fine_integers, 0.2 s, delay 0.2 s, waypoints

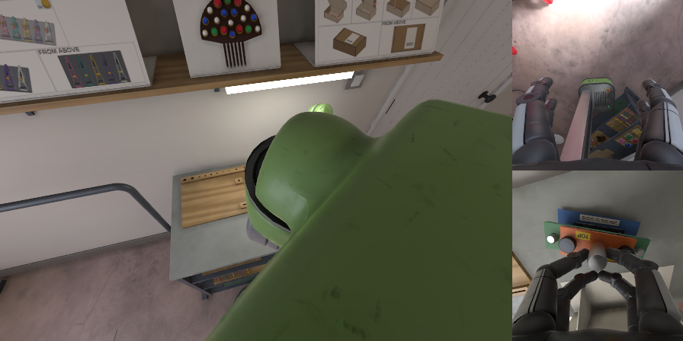R 165 -748 968, 0 0 -100, -84 -55 0, 20, tips 18 -18 146, 18 18 146, -18 8 142, -18 -7 142. L 47 569 1060, 0 0 -100, 100 -9 0, 126, tips 18 74 147, 18 -74 147, -18 -74 147, -18 74 147. Base. Head -60 52. Camera 68 -68 1666, 31 -54 -78, -87 -50 0
16509,-74772,96841,-27610,14980,46,1998,1841,-1780,14583,1842,1818,14584,-1842,776,14185,-1842,-728,14179,4686,56917,105965,23198,21178,-76,12610,1842,7399,14658,1842,-7408,14654,-1842,-7408,14653,-1842,7406,14654,0,0,0,-10486,9012

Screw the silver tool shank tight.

18177,-74622,96901,-17562,26024,9,508,1846,-694,14240,1842,434,14088,-1842,629,14136,-1842,-449,14165,4674,56937,105951,23195,21174,-97,12610,1842,7402,14656,1842,-7410,14652,-1842,-7410,14652,-1842,7410,14652,-49,-20,-2,-10506,9010
